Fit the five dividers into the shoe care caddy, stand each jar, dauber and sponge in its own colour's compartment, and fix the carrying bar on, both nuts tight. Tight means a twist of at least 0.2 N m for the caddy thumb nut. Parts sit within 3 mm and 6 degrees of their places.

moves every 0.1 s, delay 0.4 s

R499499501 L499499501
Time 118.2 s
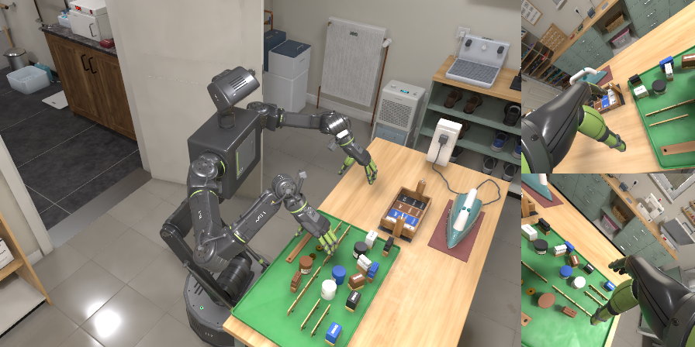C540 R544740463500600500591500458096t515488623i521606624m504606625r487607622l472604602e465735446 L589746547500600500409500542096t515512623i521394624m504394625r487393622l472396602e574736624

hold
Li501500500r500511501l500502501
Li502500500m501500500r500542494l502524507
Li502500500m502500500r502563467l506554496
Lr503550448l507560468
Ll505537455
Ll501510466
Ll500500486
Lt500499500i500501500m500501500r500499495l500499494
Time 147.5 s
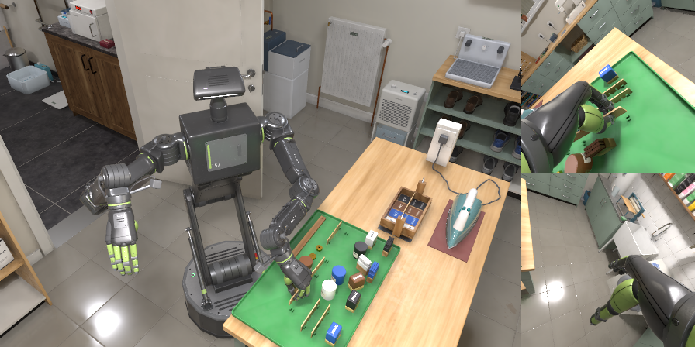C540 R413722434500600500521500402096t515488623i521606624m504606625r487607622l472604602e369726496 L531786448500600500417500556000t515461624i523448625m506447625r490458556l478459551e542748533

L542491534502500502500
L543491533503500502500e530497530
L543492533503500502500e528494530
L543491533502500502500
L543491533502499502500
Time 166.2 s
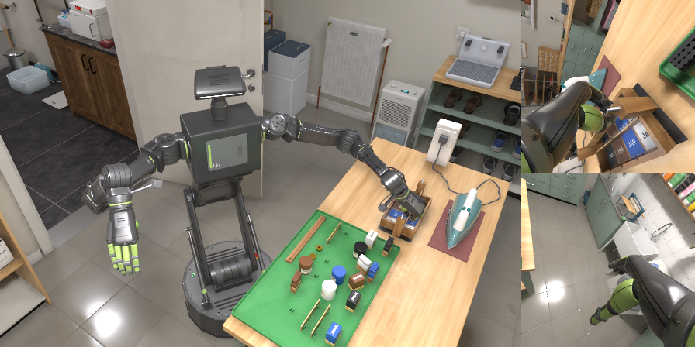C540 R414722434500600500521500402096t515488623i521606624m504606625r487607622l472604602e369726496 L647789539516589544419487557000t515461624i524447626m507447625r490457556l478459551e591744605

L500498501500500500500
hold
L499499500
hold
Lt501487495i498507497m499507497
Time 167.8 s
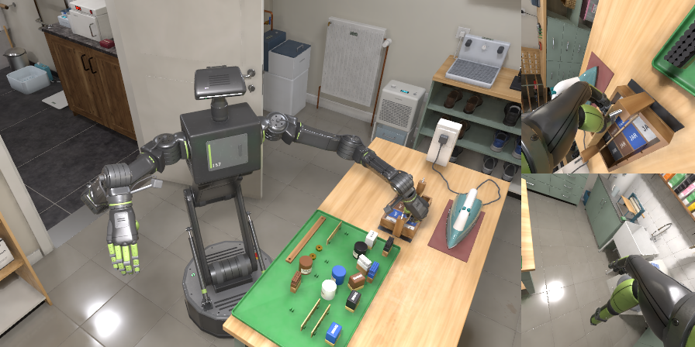C540 R414722434500600500521500402096t515488623i521606624m504606625r487607622l472604602e369726496 L648791538509582556423471556000t515461624i524448625m507447625r490457556l478459551e590746593

L498501499
L499501499
L499500500498501497500
L499499501496500494500
L497499503493500489500e503499521
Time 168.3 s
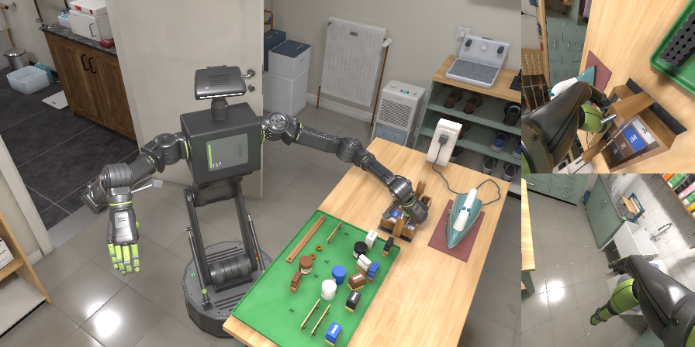C540 R414722434500600500521500402096t515488623i521606624m504606625r487607622l472604602e369726496 L648792538510581558422470555000t515461624i524448625m507447625r490457556l478459551e589746592

L494500504491501485500
L491502506490501483500i499505498m499509495
L490504507490501484500
L492505506494501489500t502487495i498508497m499507496
hold
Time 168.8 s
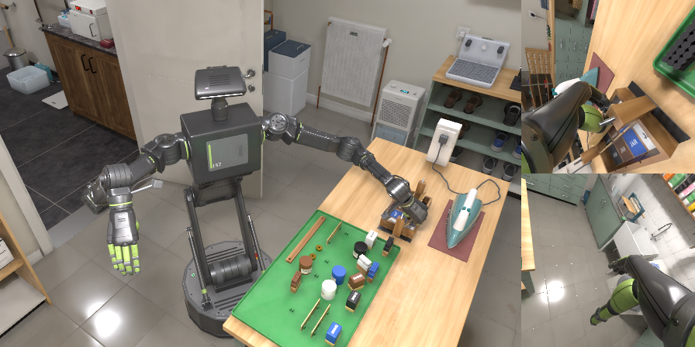C540 R414722434500600500521500402096t515488623i521606624m504606625r487607622l472604602e369726496 L649793537517583553420480556000t514461624i524448625m507447626r490457556l478459551e590746596

hold
hold
L498497503502502500500
L499492503504502502500
L502491502506501506500
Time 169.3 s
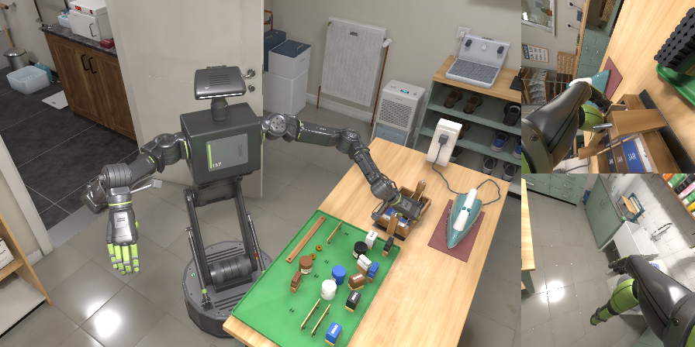C540 R414722434500600500520500402096t515488623i521606624m504606625r487607622l472604602e369726496 L646793538532585542418503557000t515461624i524448625m507447625r490457556l478459551e590745606

L504494501508500511500
L504497500509500513500
L504498499508500512500
L502498500505501507500
hold
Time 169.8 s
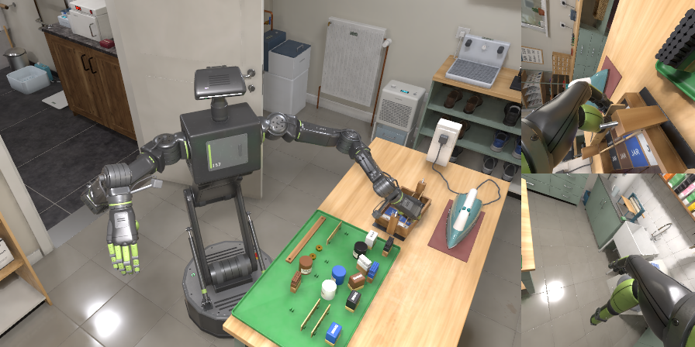C540 R414722434500600500521500402096t515488623i521606624m504606625r487607622l472604602e369726496 L646791538525584548419492558000t516461624i524448625m507447625r490457556l478459551e590745601

L499498502500500500500
hold
L500497502
L500488501
L500475501
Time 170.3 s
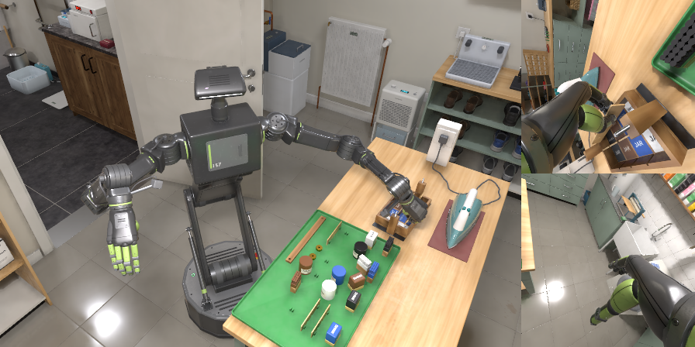C540 R414722434500600500521500402096t515488623i521606624m504606625r487607622l472604602e369726496 L647790538514582556422475557000t516461624i524448625m507447625r490457556l478459551e590745595

L499462501
L498452501
L498449501
L499450501e501482491
L499456501e501482489
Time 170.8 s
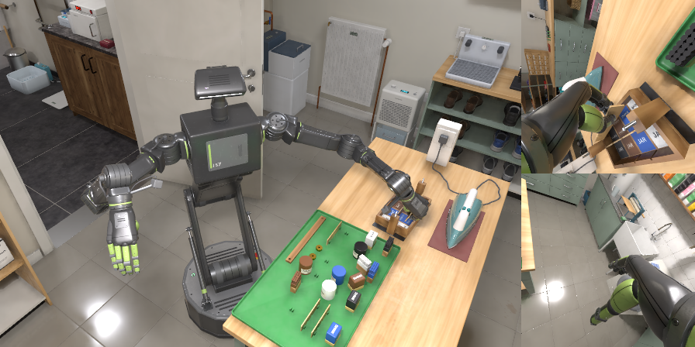C540 R414722434500600500521500402096t515488623i521606624m504606625r487607622l472604602e369726496 L648785538514582556421475556000t515461624i524448625m507447625r490457556l478459551e590744595

L499465501500500500500t500486495i498507497m499506497e500486491
L499480501
L499493501
hold
hold
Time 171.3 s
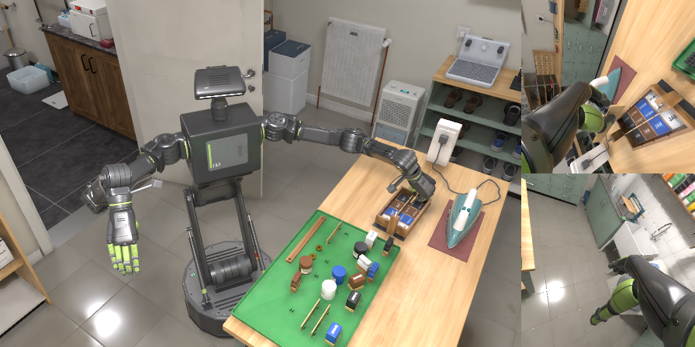C540 R414722434500600500521500402096t515488623i521606624m504606625r487607622l472604602e369726496 L647757538514582556421475556000t515461624i524448625m507447625r490457556l478459551e591733590

B498502500
B493510500
B486520499
B479530499
B473538500
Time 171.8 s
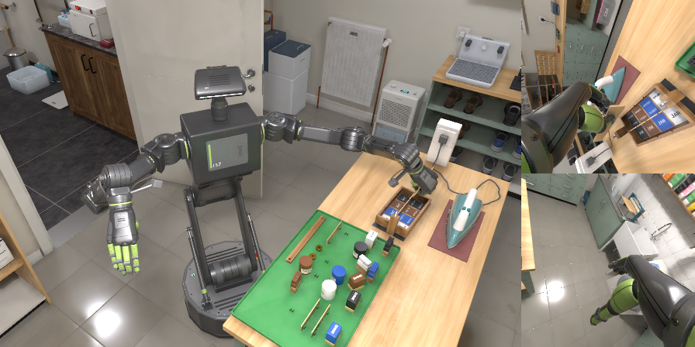C540 R414722434500600500521500402096t515488623i521606624m504606625r487607622l472604602e369726496 L647754538514582556421475556000t515461624i524448625m506447625r490457556l478459551e591733590

B469545500
B466549499
B465551499
B465550499
B467547499
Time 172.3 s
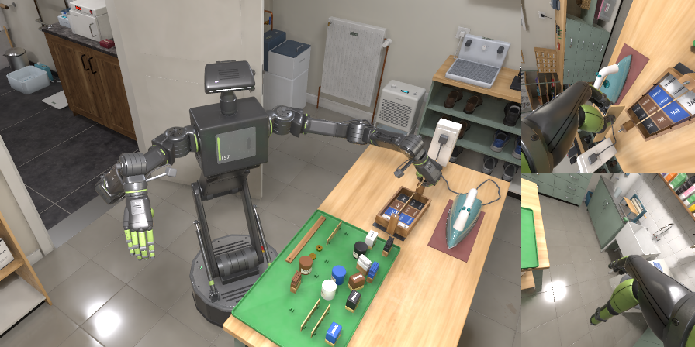C540 R424722450500600500520500402096t515488623i521606624m504606625r487607622l472604602e377726509 L657754553514582556421475556000t515461624i524448625m506447625r490457556l478459551e600733603

B471542499
B476534500
B482526500
B489516500
hold
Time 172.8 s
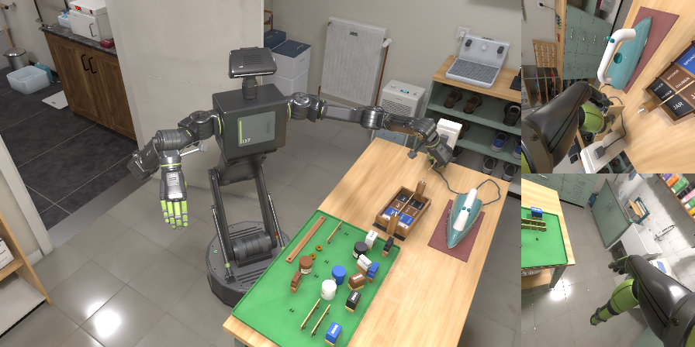C540 R444722480500600500520500402096t515488623i521606624m504606625r487607622l472604602e398726541 L677754583514582555422475557000t515461624i524448625m506447625r490457556l478459551e621733634

hold
hold
hold
hold
hold
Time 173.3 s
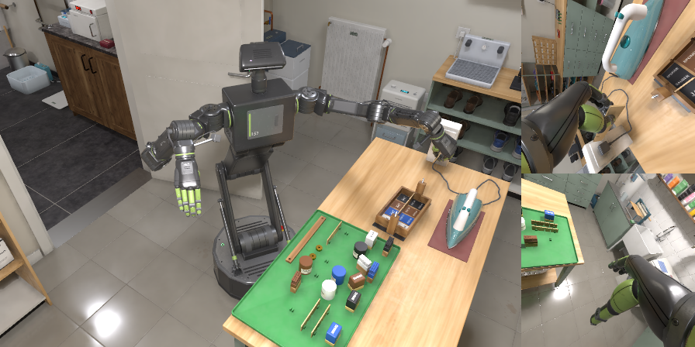C540 R448722487500600500520500402096t515488623i521606624m504606625r487607622l472604602e403726549 L682754590514582556422475557000t515461624i524448625m506447625r490457556l478459551e626733641

hold
hold
hold
hold
L485499496499504498500
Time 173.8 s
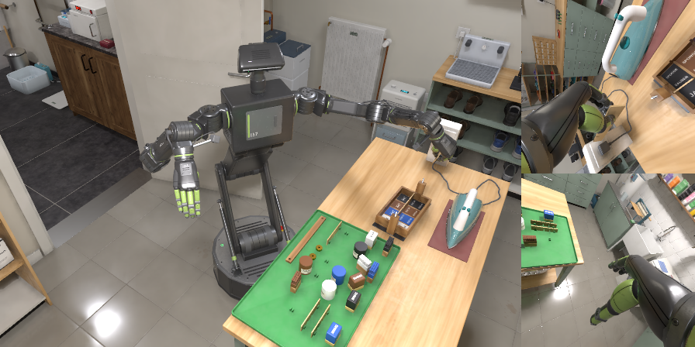C540 R448722487500600500520500402096t515488623i521606624m504606625r487607622l472604602e403726549 L682754590514582556422475557000t515461624i524448625m506447625r490457556l478459551e626733642

L469499491499509497500
L457499487498512496500
L449500485498514496500
L446501485498514496500
L445501486497514496500
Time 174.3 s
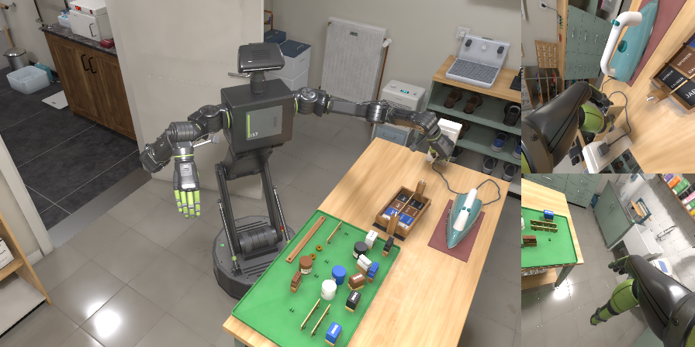C540 R448722487500600500520500402096t515488623i521606624m504606625r487607622l472604602e403726549 L678754588518582554424477561000t515461624i524448625m506447625r490457556l478459551e627733643

L445501488497514497500
L445501490497514497500e500502500
L445502491497514497500
L445503493497513497500
L445506494497513498500
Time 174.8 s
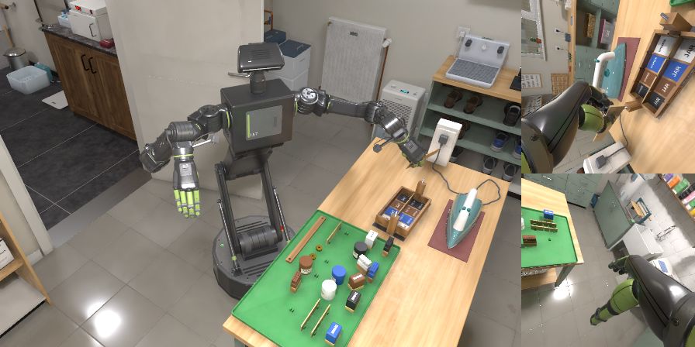C540 R448722487500600500520500402096t515488623i521606624m504606625r487607622l472604602e403726549 L648755579540582541443487581000t515461624i524448625m506447625r490457556l478459551e627738649

L445509495497513498500
L446513496497512498500
L449518497497511498500
L452524498497511499500
L455529499497510499500
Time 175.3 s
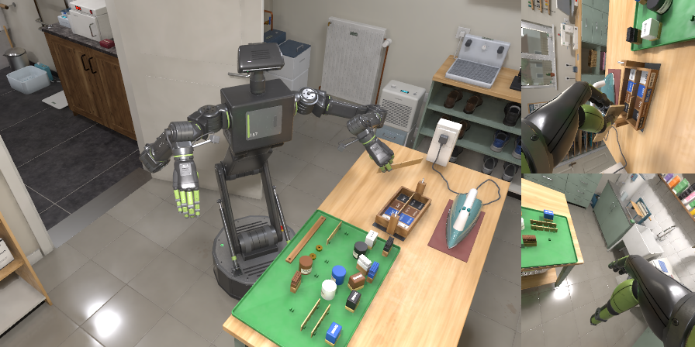C540 R448722487500600500520500402096t515488623i521606624m504606625r487607622l472604602e403726549 L618758574553581524466495594000t515461624i524448625m506447625r490457556l478459551e626742644

L460535499497509499500
L466541500498508499500
L475546501498506500500e490523502
L482549501499504500500e492521506
L490546501499502500500e493518508
